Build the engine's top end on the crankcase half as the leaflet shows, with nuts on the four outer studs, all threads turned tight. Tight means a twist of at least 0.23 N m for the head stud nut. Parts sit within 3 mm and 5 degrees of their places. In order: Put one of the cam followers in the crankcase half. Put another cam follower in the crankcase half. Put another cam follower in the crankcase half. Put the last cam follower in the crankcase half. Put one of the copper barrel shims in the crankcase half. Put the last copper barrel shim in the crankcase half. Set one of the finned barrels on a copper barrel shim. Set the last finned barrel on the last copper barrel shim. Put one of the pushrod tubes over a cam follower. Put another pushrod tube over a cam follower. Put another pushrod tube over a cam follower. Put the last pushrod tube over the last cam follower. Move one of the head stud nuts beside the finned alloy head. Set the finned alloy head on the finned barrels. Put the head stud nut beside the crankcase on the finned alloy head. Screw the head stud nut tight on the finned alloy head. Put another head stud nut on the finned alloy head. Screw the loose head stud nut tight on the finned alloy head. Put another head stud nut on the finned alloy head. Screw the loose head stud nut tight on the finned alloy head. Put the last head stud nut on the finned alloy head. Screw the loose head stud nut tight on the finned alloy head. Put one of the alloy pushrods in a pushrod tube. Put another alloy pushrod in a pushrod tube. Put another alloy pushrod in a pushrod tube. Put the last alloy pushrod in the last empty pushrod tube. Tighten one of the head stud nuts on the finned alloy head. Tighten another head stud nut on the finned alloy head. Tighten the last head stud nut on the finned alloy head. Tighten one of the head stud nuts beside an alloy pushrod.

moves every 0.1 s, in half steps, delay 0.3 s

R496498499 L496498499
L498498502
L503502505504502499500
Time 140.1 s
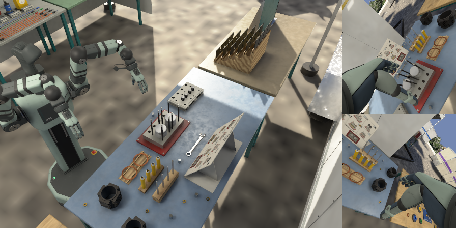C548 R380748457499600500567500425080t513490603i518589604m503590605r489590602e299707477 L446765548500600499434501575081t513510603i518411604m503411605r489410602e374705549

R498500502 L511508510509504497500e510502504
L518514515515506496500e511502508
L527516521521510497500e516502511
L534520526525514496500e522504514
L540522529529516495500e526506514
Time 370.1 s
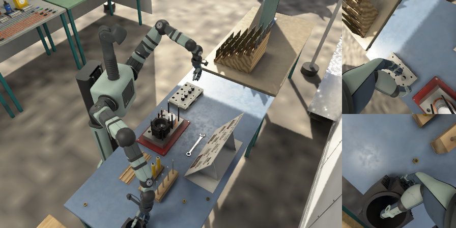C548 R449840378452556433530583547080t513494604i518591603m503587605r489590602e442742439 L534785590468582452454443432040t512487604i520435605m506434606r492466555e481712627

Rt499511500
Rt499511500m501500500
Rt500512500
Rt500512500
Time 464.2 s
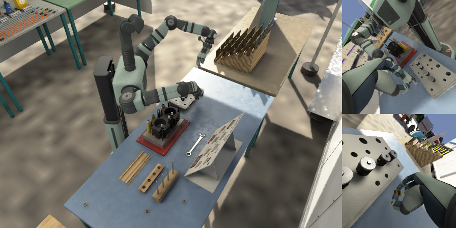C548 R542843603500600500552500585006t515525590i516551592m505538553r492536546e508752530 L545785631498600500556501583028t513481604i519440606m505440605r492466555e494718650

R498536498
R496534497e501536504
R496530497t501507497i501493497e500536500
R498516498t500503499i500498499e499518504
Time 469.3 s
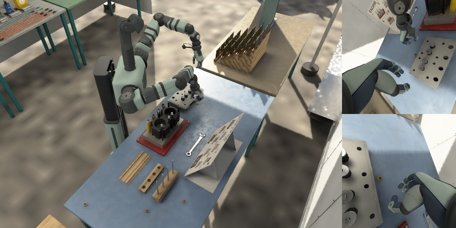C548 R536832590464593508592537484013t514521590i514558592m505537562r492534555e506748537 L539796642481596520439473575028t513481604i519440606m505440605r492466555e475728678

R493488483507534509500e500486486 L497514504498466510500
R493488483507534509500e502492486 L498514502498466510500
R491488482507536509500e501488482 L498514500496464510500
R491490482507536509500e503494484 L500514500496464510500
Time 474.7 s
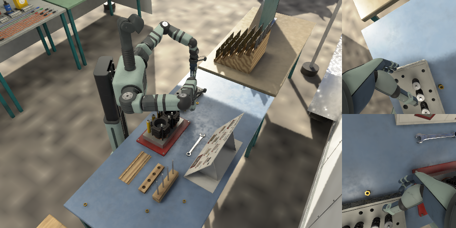C548 R531831580505567574496574433073t515495604i517585606m503577605r489566603e510755508 L538827643492566425492425434081t513511603i518411604m503410605r490410602e483745680

Rt500499500
B499502498
B497508489
B493518476
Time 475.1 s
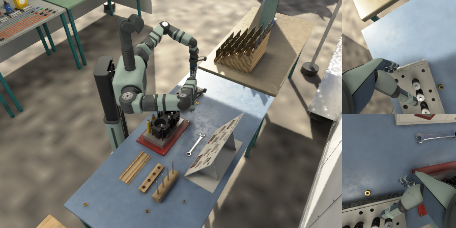C548 R531831580505567574496574433080t513490603i518586605m503589605r490588602e510755508 L538827643492566425492425434081t513511603i518411604m503410605r490410602e483745680

B489528462
B486538451
B483545441
B481550434
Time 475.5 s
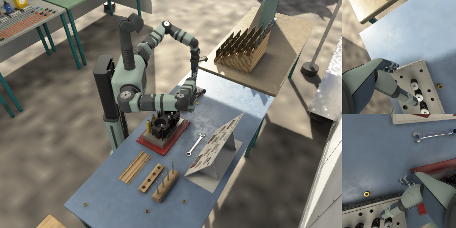C548 R530831579510567574491574434080t513490603i518586605m503589605r490589602e503755509 L540827642487566426488425435081t513511603i518411604m503410605r490410602e488745683

B481554429
B481555428
B482553430
B483549435
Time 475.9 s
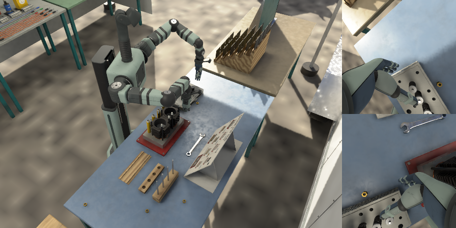C548 R523831581525567570478574437080t513490603i518586605m503589605r490589602e484755517 L546826640473566430475425439081t513511603i518411604m503410605r490410602e503745690

B484544442
B486536452
B490527464
B493517477
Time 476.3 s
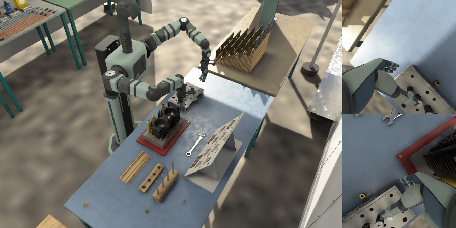C548 R518831583538567563466574442080t513490603i518586605m503589605r490589602e466755528 L553827636459566437463425445081t513511603i518411604m503410605r490410602e521745694

hold
hold
hold
hold
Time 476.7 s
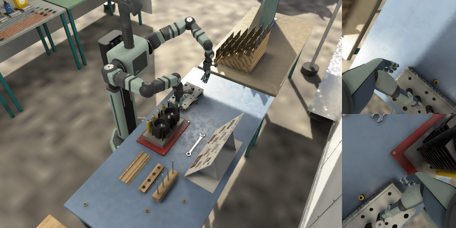C548 R516831584543567560461574445080t513490603i518586605m503589605r490589602e460755533 L555827634454566440459425448081t513511603i518411604m503410605r490410602e527744694

hold
hold
hold
hold
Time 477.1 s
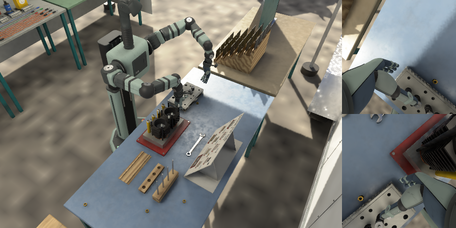C548 R516831583543567561462574445080t513490603i518586605m503589605r490589602e460755533 L554827634455566440459425448081t513511603i518411604m503410605r490410602e527745694

hold
R496500501t500507501i500498500m500497500r500496500 L494502501t500492501i500503501m500504500r500504500
Rt500511501i500495500m500493500r500493500 L491506505t500490501i500507501m500507500r500507500
R495500503t500513501i500492500m500490500r500490500 L491506507t500491501i500510501m500510500r500510500
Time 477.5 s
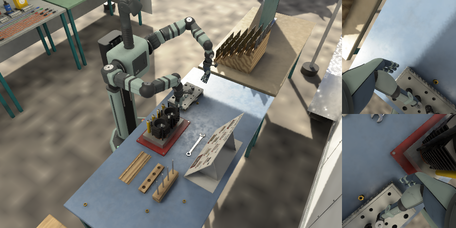C548 R516831583543567561462574445080t513490603i518586605m503589605r490589602e460755533 L555827634455566440459425448081t513511603i518411604m503410605r490410602e527745695

R495502503t500505500i500494499m500489500r500489500 L491506505500498498500t500493500i500510500m500511500r500510500
Rt499504500m500495500r500495500 L494508501t500494500i500504500m500505500r500505500
R496500501i500502499m500495500r499496500 L494508501i500504500m500505500r500505500
R496502501500500498500t500502500i500499500 L496510501t500492500i500504500
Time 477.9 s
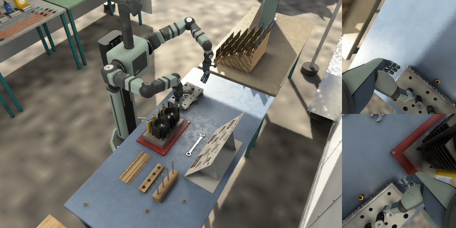C548 R516832584543567560462574445063t513502605i518576607m503580605r490579602e460755533 L553828635455566440459425448067t513500604i518421605m503420605r490420602e526746696

R495502503t500505500i500499500m500498500 L496512499t500499500i500501500m500501500r500501500
R493500503t500501500i500500499m500499500r500499500 L498514500500498500500i500501500m500501500r500501500
R496500501500498500500t500501500i500501500 L498512500
R496500499t500498500i500499500
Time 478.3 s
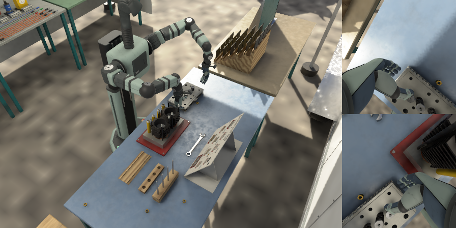C548 R516832584544567560462575445058t513504605i518575606m503575605r489575602e460756533 L553831635456566440459425448056t513493604i518425605m503425605r490425602e527747696

Ri500499500 L496500499
Rt500499500
hold
R498502502 L496500499
